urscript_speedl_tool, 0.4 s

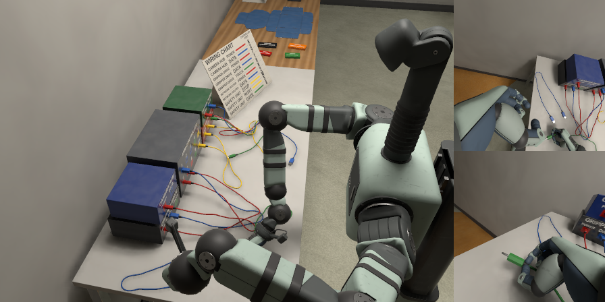R 54 1037 656, 0 81 -58, -100 -1 -1, 0, tips 14 30 91, 16 44 92, 6 37 54, -8 34 49. L -89 716 483, 30 52 80, 70 -69 19, 15, tips 14 -20 90, 14 -58 92, 5 -36 63, -8 -34 55. Base. Camera 1867, -1 65 76, 100 1 0

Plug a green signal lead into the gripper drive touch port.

speedl(in_tool([0.010, 0.000, -0.014, 0.00, 0.00, 0.00]), a=5) # right
rq_move(254) # right
set_thumb([0.000, 0.000, 0.000]) # right
set_index([0.000, 0.000, 0.000]) # right
set_middle([0.000, 0.002, -0.002]) # right
set_ring([0.000, 0.002, -0.003]) # right
speedl(in_tool([0.000, 0.000, 0.000, 0.00, 0.00, 0.00]), a=5) # left
rq_move(210) # left
set_thumb([0.000, 0.000, 0.000]) # left
set_index([0.000, 0.000, 0.000]) # left
set_middle([0.000, 0.000, 0.000]) # left
set_ring([0.000, 0.000, 0.000]) # left
set_base([0.000, 0.000, 0.000])
